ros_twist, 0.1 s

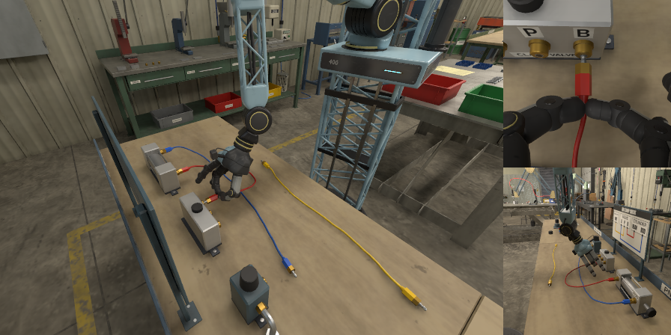R 723 -129 905, 52 -14 -84, -26 -97 1, 0, tips 0 -14 159, 30 94 177, 0 7 162, -30 94 176. Base. Camera 1070 328 1439, -60 -53 -60, -66 75 -1

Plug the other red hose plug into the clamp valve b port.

twist: {linear: {x: 0.045, y: -0.015, z: 0.004}, angular: {x: 0.00, y: 0.00, z: 0.00}}
gripper: {position: 0.000}
thumb: {thumb_x: 0.000, thumb_y: 0.016, thumb_z: -0.016}
index: {index_x: 0.000, index_y: 0.009, index_z: -0.007}
middle: {middle_x: 0.000, middle_y: -0.029, middle_z: -0.024}
ring: {ring_x: 0.000, ring_y: 0.000, ring_z: 0.000}
cmd_vel: {linear: {x: 0.000, y: 0.000}, angular: {z: 0.00}}
